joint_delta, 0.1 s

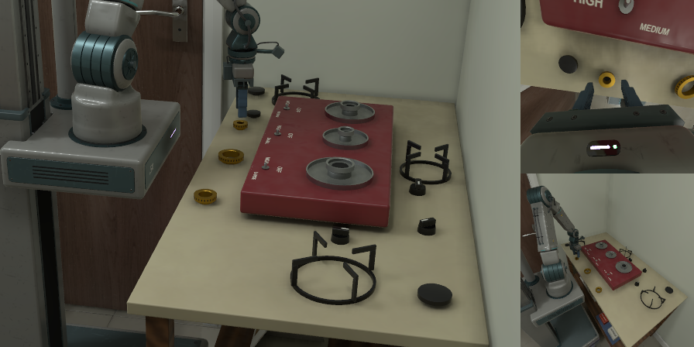R joints -78 29 -31 128 30 29 10, 302 303 874, 1 0 -100, 24 -97 1, 51. Torso joints 521. Base. Camera 597 -1652 1627, -11 90 -42, 99 14 3

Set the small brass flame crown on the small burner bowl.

R505503504499504502495500 B500500500
